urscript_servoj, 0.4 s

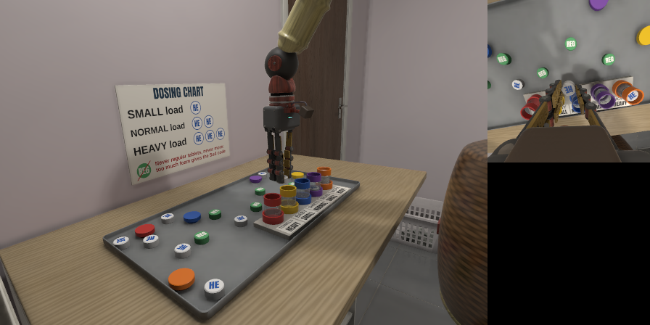R joints -15 17 35 96 0 32 18, 542 139 97, 1 0 -100, -6 -100 0, 30. Torso joints 301. Camera 108 681 316, 71 -66 -26, -69 -72 -5
servoj([-0.2618, 0.2911, 0.6052, 1.6786, 0.0042, 0.5538, 0.3178])
rq_move(196)
set_torso([0.301])

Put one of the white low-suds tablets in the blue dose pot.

servoj([-0.2432, 0.1721, 0.6165, 1.7939, -0.0001, 0.5586, 0.1703])
rq_move(206)
